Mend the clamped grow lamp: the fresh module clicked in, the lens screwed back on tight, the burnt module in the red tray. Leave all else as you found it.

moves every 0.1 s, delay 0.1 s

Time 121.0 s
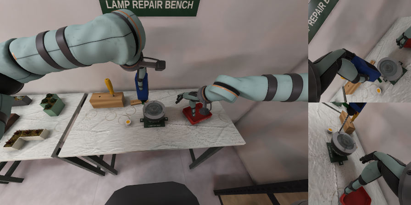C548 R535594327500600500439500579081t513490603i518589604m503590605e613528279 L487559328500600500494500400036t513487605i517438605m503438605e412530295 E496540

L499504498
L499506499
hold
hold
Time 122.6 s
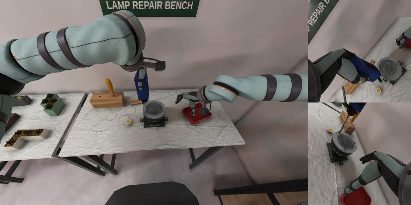C548 R535594328500600500439500579081t513490603i518589604m503590605e613528280 L487559328501600500494500400036t512487604i517439605m503439604e412531295 E496540

hold
hold
hold
hold
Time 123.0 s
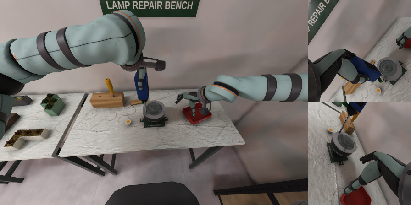C548 R535594328500600500439500579081t513490603i518589604m503590605e613528280 L487559328501600500494501400036t512488604i517439605m503439604e412530295 E496540

hold
hold
L499506500
hold
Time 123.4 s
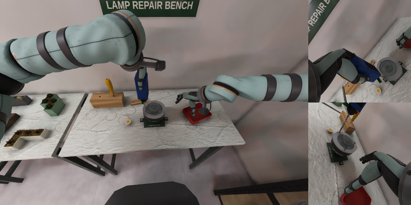C548 R535594328500600500439500579081t513490603i518589604m503590605e613528280 L487559328501600501494501400036t512488604i517439605m503439604e412530295 E496540

hold
hold
hold
hold
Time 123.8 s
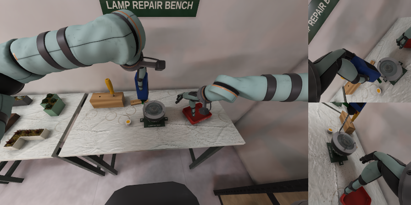C548 R535594328500600500439500579081t513490603i518589604m503590605e613528280 L487559328500600500494500400036t512488604i517439605m503439604e412530295 E496540

hold
L500495497
hold
hold
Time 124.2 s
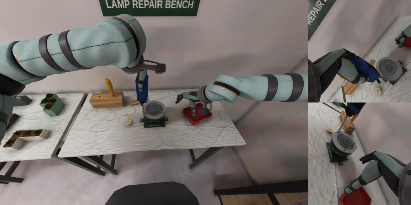C548 R535594327500600500439500579081t513490603i518589604m503590605e613528279 L487560328500600500494500400036t512487604i517439605m503439604e412531295 E496540

L499497499
hold
hold
hold
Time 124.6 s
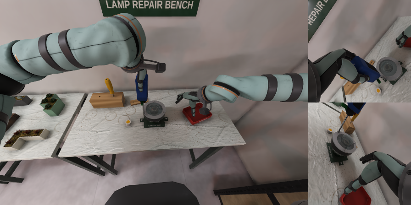C548 R535594328500600500439500579081t513490603i518589604m503590605e613528279 L487560328500600500494500400036t512487604i517439605m503439604e412531295 E496540

hold
hold
hold
L499493499
L500489499
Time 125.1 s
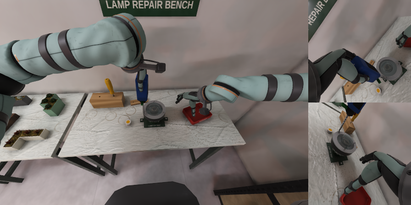C548 R535594327500600500439500579081t513490603i518589604m503590605e613528279 L487560328500600500494500400036t512487604i517439605m503439604e412530295 E496540

L502490498499500498500
L504493498498501497500
hold
L500497499500500499500
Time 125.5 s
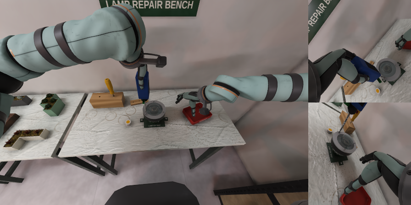C548 R535594327500600500439500579081t513490603i518589604m503590605e613528279 L488557328503600498493499400036t512487604i517439605m503439604e413529295 E496540

hold
hold
L497498499
L495499499
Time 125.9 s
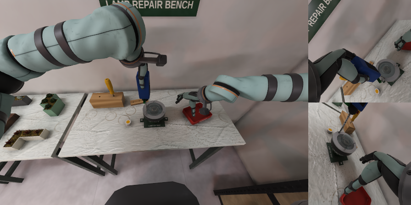C548 R535594327500600500439500579081t513490603i518589604m503590605e613528279 L488557328503600498493499400036t512487604i517439605m503439604e413529295 E496540

L496500499
Le501507502
hold
hold
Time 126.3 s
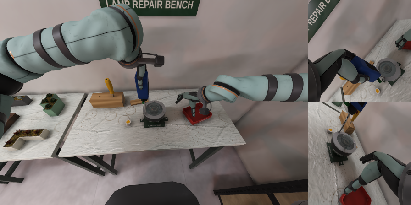C548 R535594327500600500439500579081t513490603i518589604m503590605e613528279 L487557328503600498493499400036t512487604i517439605m503439604e412531295 E496540

hold
hold
L498499498
L498500498
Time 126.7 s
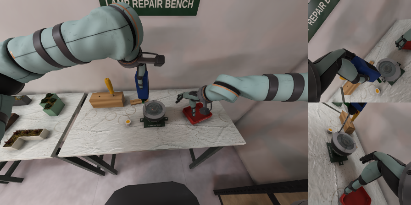C548 R535594327500600500439500579081t513490603i518589604m503590605e613528279 L487557328503600498493499400036t512487604i517439605m503439604e412531295 E496540

L499501499
L499502499
L499503498t502467490i500522493
L499504498
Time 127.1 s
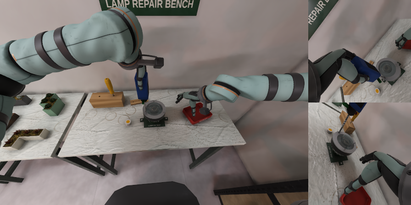C548 R535594327500600500439500579081t513490603i518589604m503590605e613528279 L487559328503600499493499400036t512487604i517439605m503439604e412532295 E496540

hold
L500504499
hold
Lt506467490i498521493
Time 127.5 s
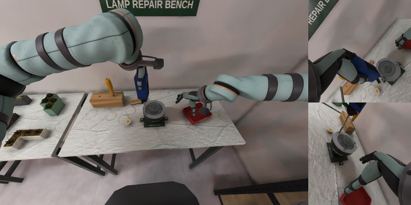C548 R535594328500600500439500579081t513490603i518589604m503590605e613528280 L487559328503600499493499400036t509487604i519440605m503438604e412532295 E496540

L499503499
hold
Lt510467490
hold
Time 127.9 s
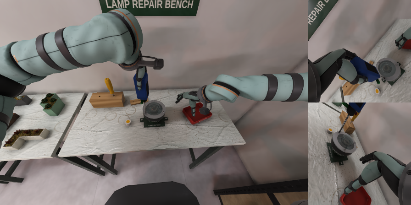C548 R535594328500600500439500579081t513490603i518589604m503590605e613528280 L487559328503600499493499400036t506487604i519440605m504437604e411532295 E496540

Lt513467490
hold
Lt519466490i497518494m499514496
Lt523466490
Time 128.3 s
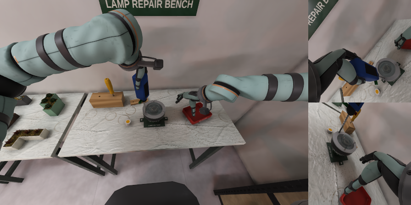C548 R535594328500600500439500579081t513490603i518589604m503590605e613528280 L487559328504600499492499400034t499486602i520443605m505436604e411533295 E496540

Lt526466490m498515496
Lt528466490
hold
hold
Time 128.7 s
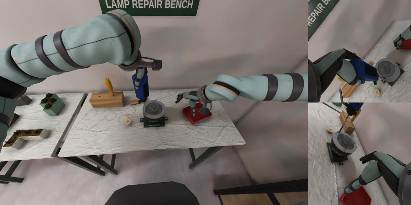C548 R535594327500600500439500579081t513490603i518589604m503590605e613528280 L487559328504600499490500401034t498486602i519443605m506436604e411534295 E496540

hold
hold
L498503499t529466489i498518494m497516495
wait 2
L498502499
L498497499
L499491498
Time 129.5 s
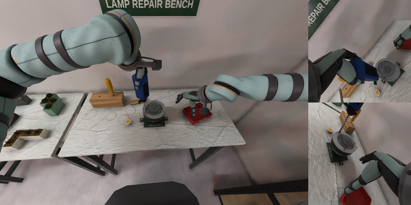C548 R535594327500600500439500579081t513490603i518589604m503590605e613528279 L487559328504600499490500401034t498486602i520443605m506435605e411534295 E496540

L504484496
L512479492t515468492m498513497
L526479488
L538486486
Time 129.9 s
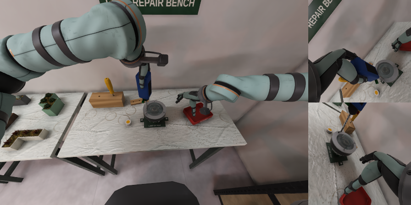C548 R535594327500600500439500579081t513490603i518589604m503590605e614527278 L492555325504600499491499400037t508487604i519440605m504436605e414530294 E496540

L540499499t504467490m500510498e540498509
L536504514e538508509
L522508515t503467490m500511497e525510506
L509509508e512511504
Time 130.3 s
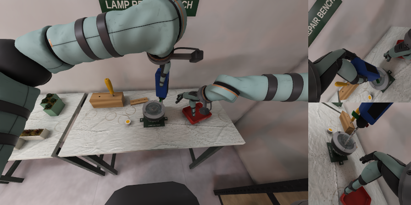C548 R534594328500600500439500579081t513490603i518589604m503590605e612528279 L508556329503600498493498400036t506487604i518440605m504436606e431526298 E496540

L501505501
hold
hold
L500497499
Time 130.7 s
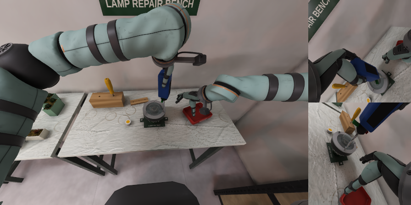C548 R535594327500600500439500579081t513490603i518589604m503590605e613527279 L509557329503600498493499400036t503486603i518440605m505435606e433528299 E496540

Lt506469491
hold
L502499500500500503500
L506500500500500506500
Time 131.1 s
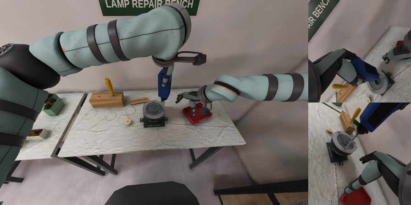C548 R535594327500600500439500579081t513490603i518589604m503590605e613527279 L510558330502600498494498400036t502486603i518440605m505435606e434528299 E496540

L506499499
hold
hold
hold
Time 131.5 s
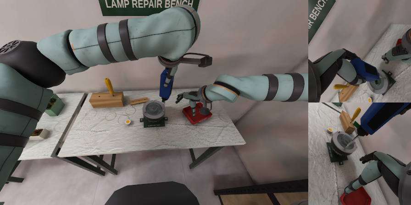C548 R534594327500600500439500579081t513490603i518589604m503590605e613528279 L511558330498600498494498400036t501486603i518440605m505435606e437527299 E496540

hold
hold
L500498499
L501500499
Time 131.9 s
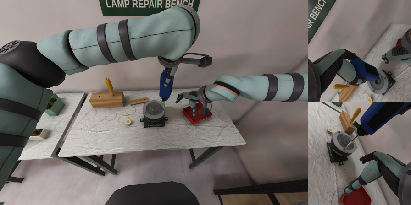C548 R535594327500600500439500579081t513490603i518589604m503590605e613528279 L511558330498600498494498400036t501486603i518440605m505435606e437527299 E496540

L500501499
L499502499
L498503498t506469491m500513496
L498504498
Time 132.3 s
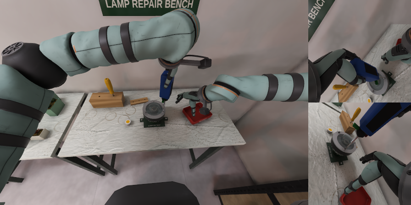C548 R535594327500600500439500579081t513490603i518589604m503590605e613528279 L512559330498600498494498400035t501486603i518440605m505435606e437528299 E496540

L499504499
Lt510470492
hold
Lt512470493
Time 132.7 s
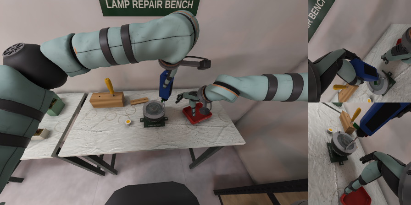C548 R535594328500600500439500579081t513490603i518589604m503590605e613528280 L512560331498600499494499400034t497485602i519442605m506435605e437528299 E496540

hold
hold
Lt513470493
hold
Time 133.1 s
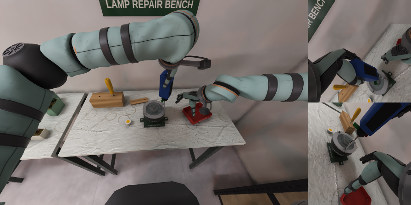C548 R535594328500600500439500579081t513490603i518589604m503590605e613528280 L512560331498600499494499400034t497485602i519442605m506435605e437528300 E496540

hold
L499505499
Lt513469492m498513497
hold
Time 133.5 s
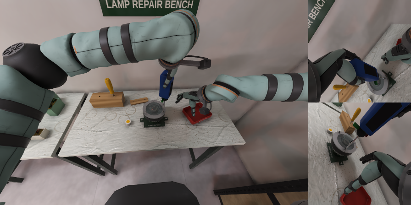C548 R535594328500600500439500579081t513490603i518589604m503590605e613528280 L512559331498600499494499400035t498485602i519442605m505435605e437528300 E496540

hold
hold
hold
hold
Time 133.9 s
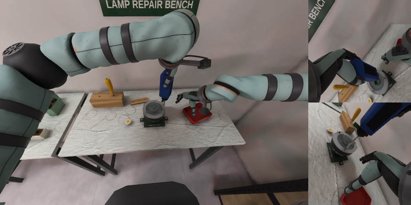C548 R535594328500600500439500579081t513490603i518589604m503590605e613528280 L512559331498600499494499400035t499486602i518442605m504435605e438528300 E496540

hold
hold
L499506499t515468492
hold
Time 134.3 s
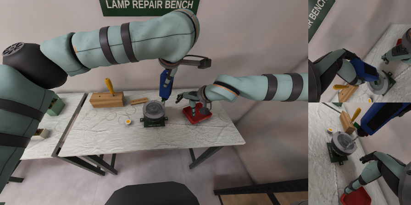C548 R535594328500600500439500579081t513490603i518589604m503590605e613528280 L512559331498600499493499400035t499486603i518442605m504435605e438528300 E496540

L499506499
hold
hold
hold
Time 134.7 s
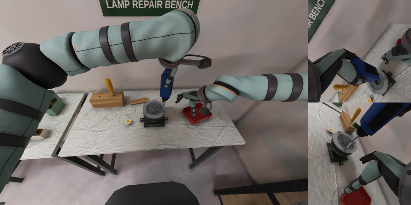C548 R535594328500600500439500579081t513490603i518589604m503590605e613528280 L512559331498600498493498400036t503487603i518441605m504436605e438528300 E496540

hold
hold
hold
hold
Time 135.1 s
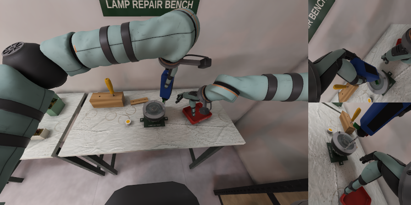C548 R535594328500600500439500579081t513490603i518589604m503590605e613528280 L512559331498600498493498400036t503487603i518441605m504436605e438528300 E496540

hold
hold
hold
hold
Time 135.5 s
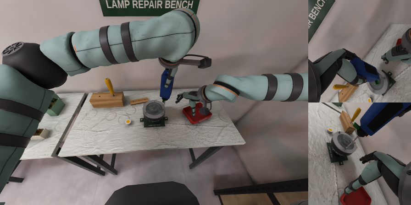C548 R535594328500600500439500579081t513490603i518589604m503590605e613528280 L512559331498600498494498400036t504487603i518441605m504436605e438528300 E496540

L499504499
hold
hold
hold
